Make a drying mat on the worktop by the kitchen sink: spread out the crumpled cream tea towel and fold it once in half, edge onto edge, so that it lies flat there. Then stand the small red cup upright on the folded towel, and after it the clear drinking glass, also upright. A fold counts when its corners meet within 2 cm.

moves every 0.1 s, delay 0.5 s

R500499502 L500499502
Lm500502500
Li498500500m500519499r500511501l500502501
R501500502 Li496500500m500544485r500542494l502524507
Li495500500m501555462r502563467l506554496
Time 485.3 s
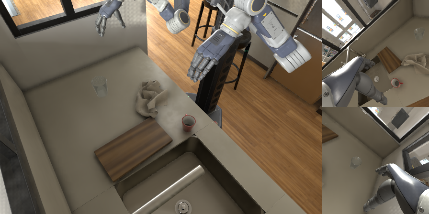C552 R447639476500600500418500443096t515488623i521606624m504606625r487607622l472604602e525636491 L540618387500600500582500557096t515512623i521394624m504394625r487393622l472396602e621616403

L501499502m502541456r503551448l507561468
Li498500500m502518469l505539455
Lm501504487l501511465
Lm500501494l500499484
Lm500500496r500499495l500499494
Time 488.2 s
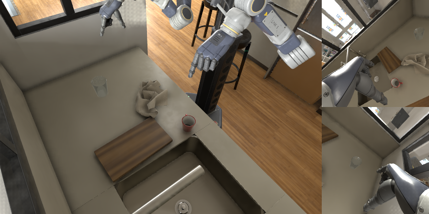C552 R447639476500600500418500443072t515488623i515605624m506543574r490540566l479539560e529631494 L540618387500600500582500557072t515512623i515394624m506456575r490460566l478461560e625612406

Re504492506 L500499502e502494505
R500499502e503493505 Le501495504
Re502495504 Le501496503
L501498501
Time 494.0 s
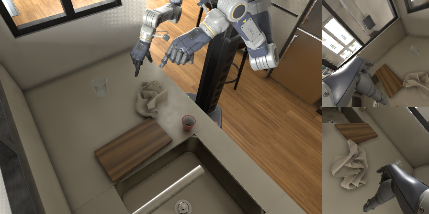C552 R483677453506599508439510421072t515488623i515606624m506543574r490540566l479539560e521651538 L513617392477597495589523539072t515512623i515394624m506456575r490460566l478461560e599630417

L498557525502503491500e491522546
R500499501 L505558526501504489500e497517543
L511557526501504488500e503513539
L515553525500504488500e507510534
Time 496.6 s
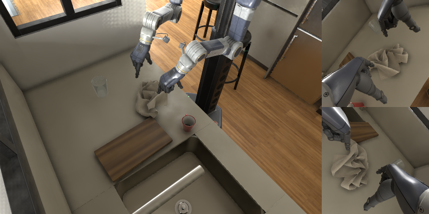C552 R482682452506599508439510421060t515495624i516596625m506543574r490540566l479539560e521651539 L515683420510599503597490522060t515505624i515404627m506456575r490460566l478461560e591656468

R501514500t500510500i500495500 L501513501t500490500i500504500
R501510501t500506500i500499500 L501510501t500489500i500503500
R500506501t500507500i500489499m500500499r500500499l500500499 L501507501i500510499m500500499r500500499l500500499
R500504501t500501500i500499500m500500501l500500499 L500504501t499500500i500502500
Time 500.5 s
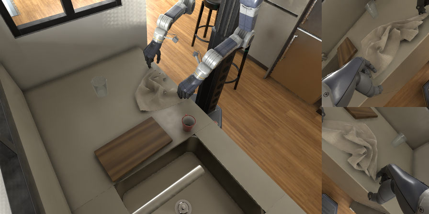C552 R495699485507600507429510430027t515517624i515576626m506543574r490540566l478539560e544656570 L537699427509600503593490537027t515483625i515425626m506457575r490460566l478461559e610654488

R498503507500488499500 L478483539500515500500
R498503507500489500500i499500500 L475490540500513500500
R498502506501491500500 L473497538500510500500
R499502506501493499500 L473502536501509500500
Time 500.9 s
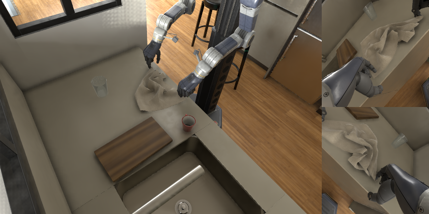C552 R495699485506599508433510426027t515517624i516576625m506543574r490540566l478539560e544656570 L536695430510599503595490530027t515483625i515424626m506457575r490460566l478461559e611654487

R499502505501494499500 L474504534501508500500
R499502504501495500500 L479503527500505500500
R500502504501496500500 L487502518500503500500
L494501509500502501500
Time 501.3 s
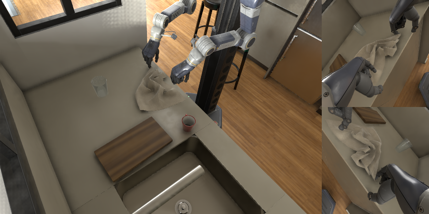C552 R494699487505600508446510416028t515517624i515576625m506543574r490540566l478539560e545655570 L526690446511599500599489510027t515483625i515424626m506457575r490460566l478461559e611655483

hold
hold
hold
hold
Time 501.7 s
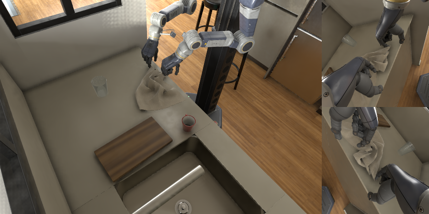C552 R493699488504600509453510412027t515517624i515576625m506543574r490540566l478539560e545655570 L516691459511599499599489500027t515483625i515424626m506457575r490460566l478461559e607656479

hold
hold
hold
L501500500
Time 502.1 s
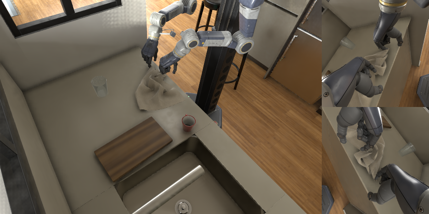C552 R493699488504599509454510412028t515517624i515577625m506543574r490540566l478539560e546655570 L515691461510599499599490499027t515483625i515424626m506457575r490460566l478461559e607656479

hold
L501500501
Ri500499501
R500502502501498499500 L500502502500502500500
R500503502501496499500 L500507504500504500500
R499503502501495500500i500499500 L500511504500506500500
R500503503501495500500 L501513505500506500500
R500503503501496499500 L501512503500504500500
L501511502500502500500
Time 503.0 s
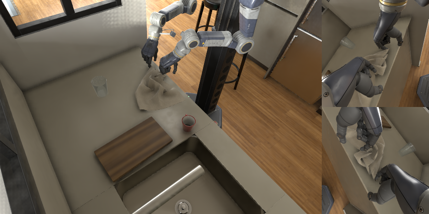C552 R493699488505599509456510411027t515517624i515576626m506543574r490540566l478539560e545656570 L515692461511599499599489498027t515483625i515424626m506457575r490460566l478461559e607656479

L501509501500501500500
R501503502501500500500i500500499 L501507501500501500500
R500503505501501500500 L503506500500499500500i500499500
R498503510501503500500 L507506496500497499500i501498500
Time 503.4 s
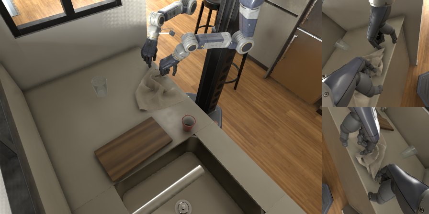C552 R492699488504600509462510408027t515517624i515576626m506543574r490540566l478539560e545656569 L515697462511599498599489490027t515483625i515424626m506457575r490460566l478461559e608656479

R496502516501507500500i500501500 L512505492500493498500i501497500
R495502523501510499500 L516505488500490498500i500498500
R497502527501512499500 L520505486500488498500
R501502528501514500500i500500501 L524505486500486498500
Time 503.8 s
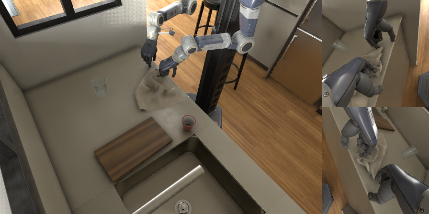C552 R492699489504600509462510408027t515517624i515576625m506543574r490540566l478539560e545656569 L514699462509600498599491490027t515483625i515426625m506457575r490460566l478461559e608655479

R504502525501513500500 L523505488500487498500
R505502520501510500500 L518505491500490498500
R503502513502506500500 L513505495500493498500i499501501
Ri500498500 L507505497i499502501
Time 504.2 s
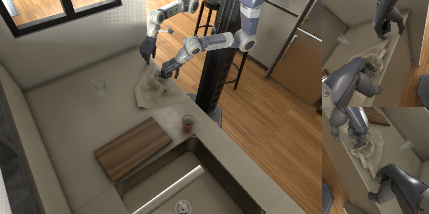C552 R490699497506599508450510414028t515517624i515577625m506543574r490540566l478539560e550654573 L519699458509600500600491502028t515483625i515422625m506457575r490460566l478461559e612654483

R500502502501501499500
Li500503501
Li500502500
R501502501 L503504499
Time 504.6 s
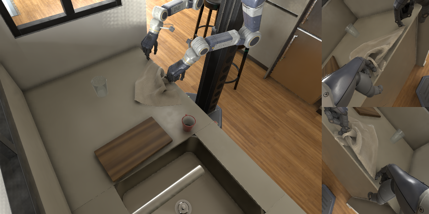C552 R492699505506600508438510422028t515517624i515578626m506543574r490540566l478539560e556652578 L526699455508600501598492517029t515483625i515422625m506457575r490460566l478461559e618652487

Ri499498500 L503501500
L503498499
L503497496
L503498494
L502501496
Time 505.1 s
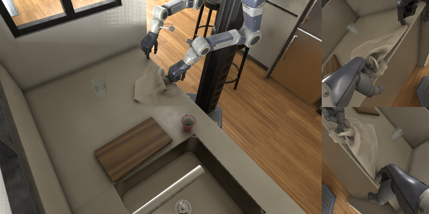C552 R492699506507599508437510423028t515517624i515577626m506543574r490540566l478539560e557652578 L526699454508600501598492518028t515483625i515424626m506457575r490460566l478461559e618652488

L502504498i500499500
L501505499
Ri500500499 L502504500
L504504497500499499500
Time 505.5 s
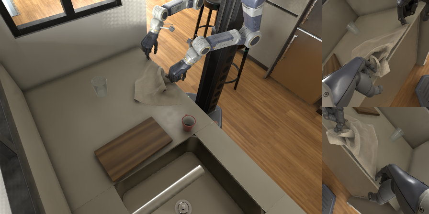C552 R492699505506599508437510423027t515517624i515575626m506543574r490540566l478539560e557652578 L527698453510599502598490518027t515483625i515424626m506457575r490460566l478461559e617653487

L508504493500497499500
Ri500501500 L512504488500495499500
Ri500501501 L515503485500494499500
L517503483500493499500
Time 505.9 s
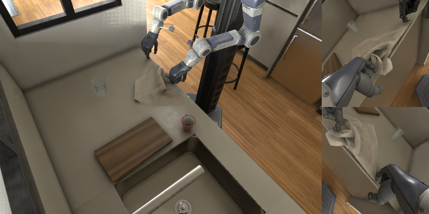C552 R492699506507599508437510423027t515517624i515575625m506543574r490540566l478539560e557652578 L527699452510600502598490518027t515483625i515425625m506457575r490460566l478461559e617652488

L517503483500493499500i499499500
L516503483500493498500
L515503483500493498500i499499500
Ri500502501 L513503486500495499500
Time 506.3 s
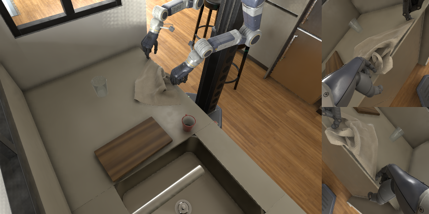C552 R492699506507599508437510423027t515517624i515575625m506543574r490540566l478539560e557652578 L530699448509600502597491523027t515483625i515424625m506457575r490460566l478461559e618652490

L509503491500497499500
Ri500502500 L506503495
hold
hold
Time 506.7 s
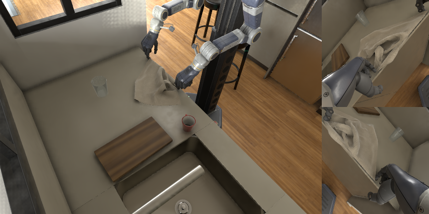C552 R492699506507599508437510423027t515517624i515575625m506543574r490540566l478539560e557652578 L536699441509600503594490532028t515483625i515424625m506457575r490460566l478461559e618651492

Ri499500500
R500501501
R500497501 L501499499i498501500
R500492499501501500500i498500500 L498496500500498499500
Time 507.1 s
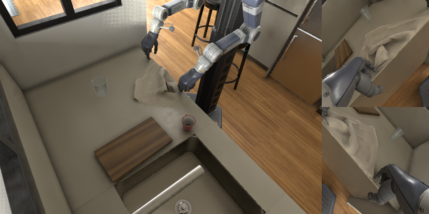C552 R492699506507599508437510423028t515517624i516577626m506543574r490540566l478539560e557652578 L539699438509600503593491535028t515483625i516423625m506457575r490460566l478461559e618651493

R500489493500502500500i500499500 L491494504500497499500
R501491490500503500500i500499500 L488494507500497500500i501501500
R501498490500503500500 L488498507500497500500
R501505493500503500500 L490503506500497500500
R502509497 L495506504
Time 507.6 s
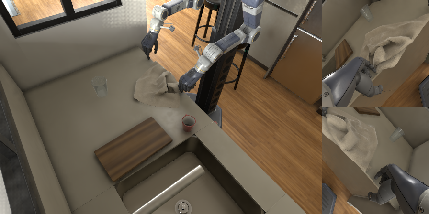C552 R492698506507599508437511423028t515517624i515577626m506543574r490540566l478539560e556652578 L538699438509600503593490536028t515483625i514423625m506457575r490460566l478461559e618651492

R503508500 L500506503
R506506503 L505504505
R509503505 L509504508
R510502506 L510504510
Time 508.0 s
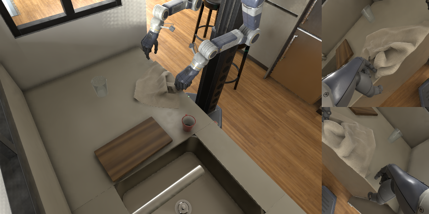C552 R492697501508599508433511426028t515517624i515577626m506543574r490540566l478539560e554653576 L533698441510599504591490541028t515483625i515424625m506457575r490460566l478461559e617652490

R508502505 L509503509
R505502503501500500500i501498500
hold
Ri501497500
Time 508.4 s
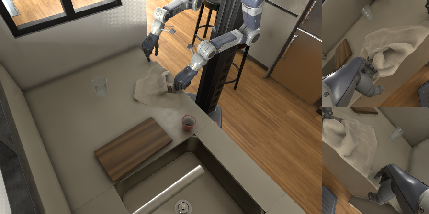C552 R494699502507599508433511426028t515517624i515578626m506543574r490540566l478539560e555652578 L534699442509600503591491541028t515483625i515423625m506457575r490460566l478461559e619651491

Ri501497500
R502500501500500500500i501496500
R501497501497500502500
R500494500494500505500 L503503502
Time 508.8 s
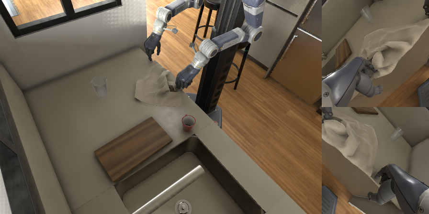C552 R495699503506599508433510427028t515517624i515578626m506543574r490540566l478539560e557652580 L536699444509600503591491541028t515483625i515424625m506457575r490460566l478461559e621650493

R500495499491499508500i500501500 Li501500501
R500497497488499511500i499502500
R501498496487499512500
R501499496487499512500
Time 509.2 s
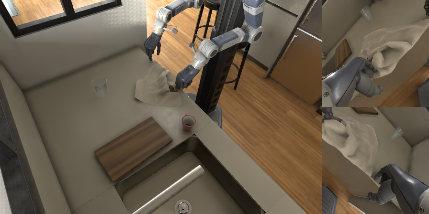C552 R496699503505600506433508426027t515517624i516575626m506543574r490540566l478539560e558651581 L536699444509600503591491541028t515483625i515424625m506457575r490460566l478461559e621650493

R501501495487499512500 Li501501500
R501503494486499512500
R501506493486499512500 L502504501
R501508493486499511500
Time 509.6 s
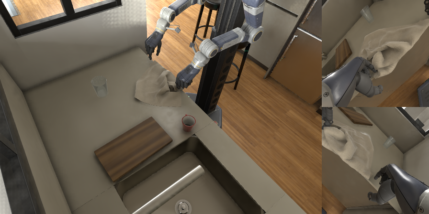C552 R495697501488598487435483426027t515517624i515576626m506543574r490540566l478539560e564646587 L536699444508600503591491541028t515483625i515423626m506457575r490460566l478461559e621650493

R501509492488499510500
R501510493490499509500 Li500500499
R500509496494500505500
R500509499
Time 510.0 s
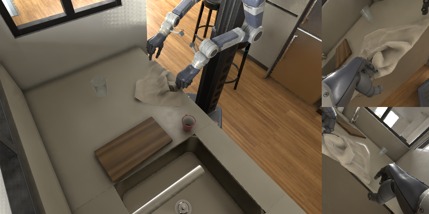C552 R495699497472590468441457432027t515517624i515576626m506543574r490540566l478539560e569643591 L536699444508600503591491541028t515483625i516424626m506457575r490460566l478461559e621650493

R500508500
R500505501
R499502503 Li500500501
R498501507
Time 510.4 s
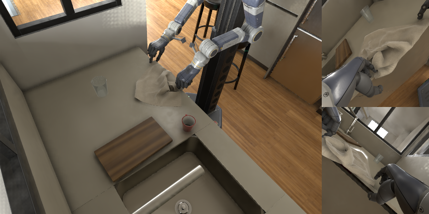C552 R494703494463582457447443437027t515517624i515576626m506543574r490540566l478539560e571643588 L536699444509600503591491541028t515483625i515424625m506457575r490460566l478461559e621650493

R497501512500501500500
R497500514
R497500515500501500500
R499500515500501500500i500498500
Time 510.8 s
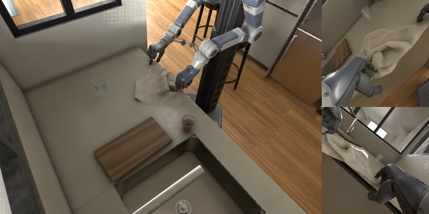C552 R494705495463582457447443437028t515517624i515577626m506543574r490540566l478539560e570644587 L536699444509600503591491541028t515483625i515423625m506457575r490460566l478461559e621650493

R500500515500502500500
R501500513
R501500510i500498499
R501500506
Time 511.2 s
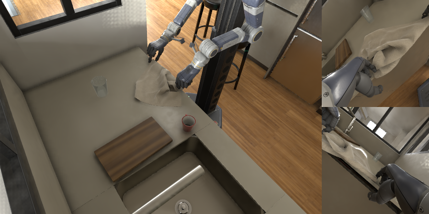C552 R493705501463582457446443438028t515517624i515577626m506543574r490540566l478539560e570642591 L536699444508600503591491541028t515483625i515424625m506457575r490460566l478461559e621650493

R501500503
Li499501501
hold
hold
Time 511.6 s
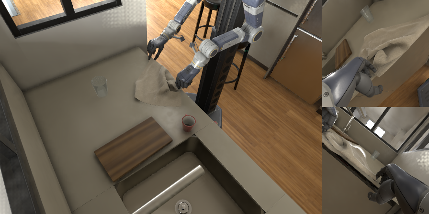C552 R493705507462582458445443439027t515517624i515576625m506543574r490540566l478539560e571640594 L536699444508600503591491541028t515483625i515424625m506457575r490460566l478461559e621650493

Ri500500501
Li500500499
R500501498
hold
R500501498
Li501500500
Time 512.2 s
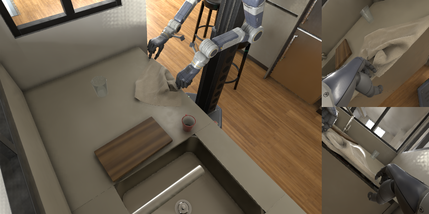C552 R493705507462582458445443439027t515517624i515576626m506543574r490540566l478539560e571640595 L536699444508600503591491541027t515483625i514424626m506457575r490460566l478461559e621650493

hold
R501501500
L502501501500500501500
Ri500498499 L502498501499500504500
L501498502496499508500
